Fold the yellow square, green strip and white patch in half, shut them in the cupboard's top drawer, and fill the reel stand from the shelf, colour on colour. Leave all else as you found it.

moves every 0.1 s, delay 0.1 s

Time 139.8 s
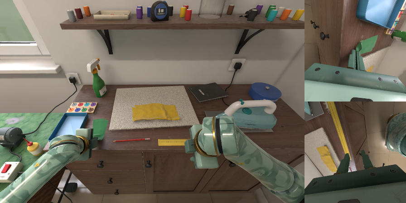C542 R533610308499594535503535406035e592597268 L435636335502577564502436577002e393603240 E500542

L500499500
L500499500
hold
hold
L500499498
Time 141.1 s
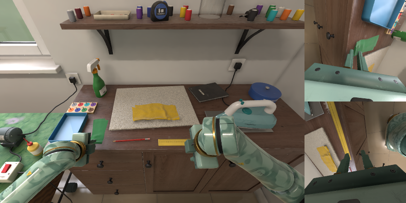C542 R533610308499594535503535406035e592597268 L435635329502577564502436577013e391602236 E500542

hold
L500500498500499499500
L500500496501497498503
L500500494501495496500
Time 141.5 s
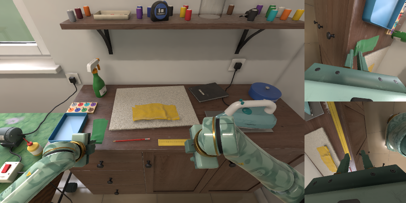C542 R533610308499594535503535406035e592597268 L435635328502577564500436577013e391602236 E500542

L500501491501494494503
L500501488501492492500
L500501487501491490504
L500501487501490490500
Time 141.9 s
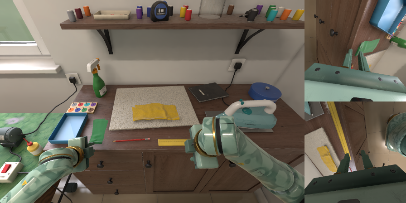C542 R533610308499594535503535406035e592597268 L435635324503576565485436575023e392603231 E500542

L500501487501490490503e508505479
L499501486501490491500
L499501487501490491503
L500503488501490490500
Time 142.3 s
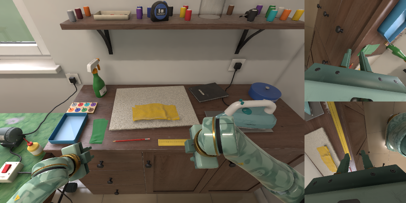C542 R533610308499594535503535406035e592597268 L434636318504574567465438570029e394605222 E500542

L500505490501491490503
L500507491502491491500
L500508492502490491504
L500510494501490490500
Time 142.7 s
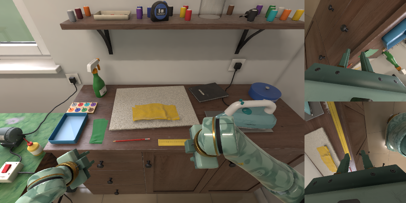C542 R533610308499594535503535406035e592597268 L434638314504572569446444563036e398606214 E500542

L500512496501490490503
L500513497501490491500
L500514497501490491504
L500515497501490490500
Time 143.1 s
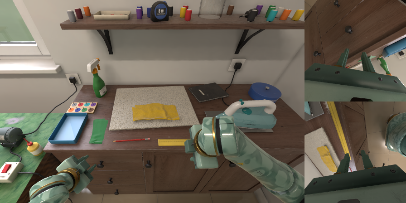C542 R533610308499594535503535406035e592597268 L434644313504571571430452552043e403608208 E500542

L500515497502490490503
L500514498502491490500
L500514498501491490503
L500514498501490491500
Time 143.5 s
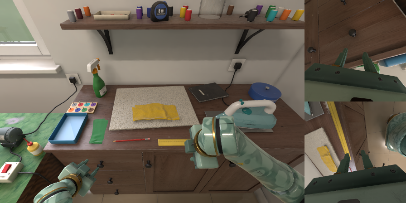C542 R533610308499594535503535406035e592597268 L434650312504569573416463540049e410609203 E500542

L500514497501490491504
L499515498501490491500
L499515499501490490500
L500515501501490490500
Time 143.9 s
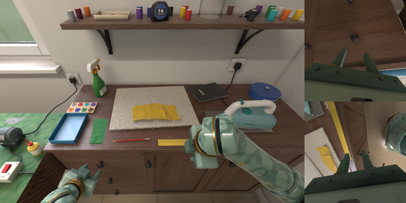C542 R533610308499594535503535406035e592597268 L434657311503567574407475526053e417611200 E500542

L500515502501490490500
L500515504501491491500
L500516505501491491503
L500515506501491491500
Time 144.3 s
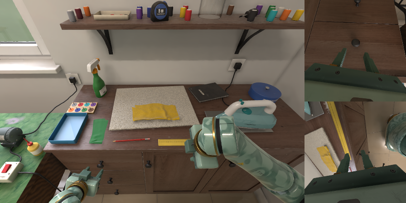C542 R533610308499594535503535406035e592597268 L434664313502566575401489511053e424613201 E500542

L500512507501492493500
L499508506501494495500
L500505503501497497500
L500502501500499499500
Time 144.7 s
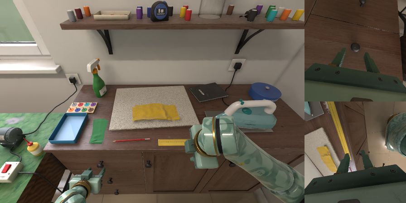C542 R533610308499594535503535406035e592597268 L434669315500565576400499501056e430615204 E500542

hold
hold
E502501
E518509
E545522
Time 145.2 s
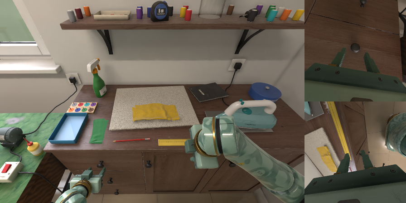C542 R533610308499594535502535406035e592597268 L434669315500565576400499501056e430615204 E500542

E569534
E574537
E557528
hold
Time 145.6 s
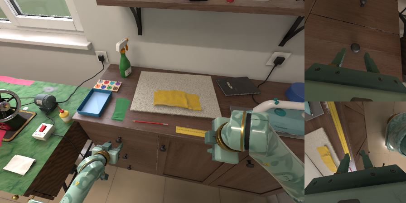C549 R551608299507594534481535408035e599595247 L456667330518565574403499524056e427612222 E514549

hold
hold
hold
hold
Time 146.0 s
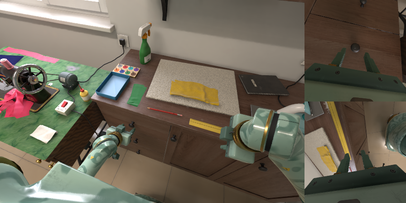C552 R559607293511594533470535411035e600594236 L468666334526565572406499534056e426611231 E520552

hold
L501502502500500499500
L502505505
L502507508
L503508509
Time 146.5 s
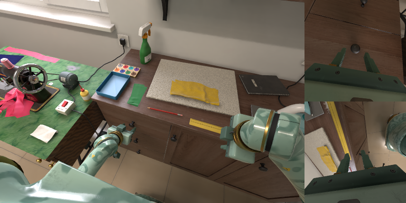C552 R559607293511594533470535411035e600594236 L468667336526565572406500534056e427611232 E520552

L503509509
L503509509
L503508510
L503509509
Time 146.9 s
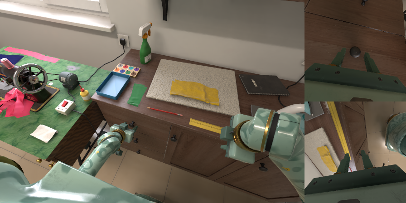C552 R559607293511594533470535411035e600594236 L470671340527565572406500535056e428613237 E520552

L503508508
L502505506
L501503503
hold
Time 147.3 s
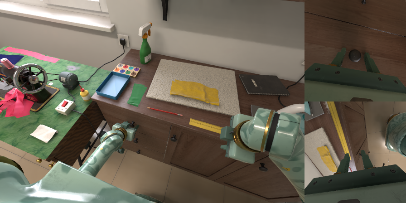C552 R559607293511594533470535411035e600594236 L471674343526565572406500535056e430613242 E520552

L500499500501499499500
L500499499501499499460
L500500499500500500460
L500500500500500500460
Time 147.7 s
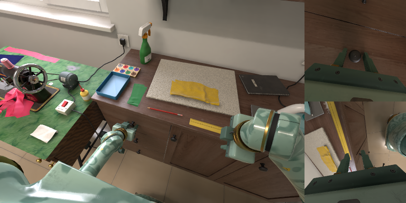C552 R559607293511594533470535411035e600594236 L471675343526564572406501534035e431614241 E520552

L499499500500500500490
L499499500500500500490
L499499500500500500490
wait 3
L498499498
L497499496500501501500
L496499494
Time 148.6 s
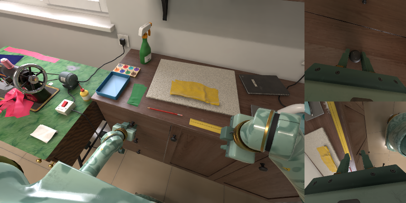C552 R559607293511594533470535411035e600594236 L471675343526564572406501534034e431613241 E520552

L496499492
L495499491
L495499490
L494499490
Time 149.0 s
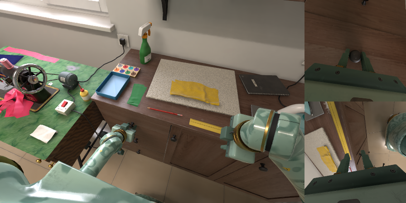C552 R559607293511594533470535411035e600593236 L470674341526564572406501534034e430613239 E520552

L495499492
L496499495
hold
L497499498
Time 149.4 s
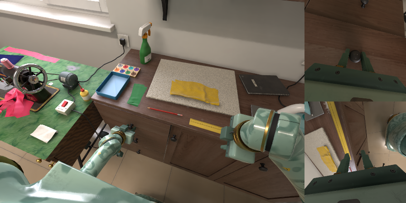C552 R559607293511594533470535411035e600594236 L469675339526564572406501534034e429613238 E520552

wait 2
L496499496
L495499494
L494499489
L493499486
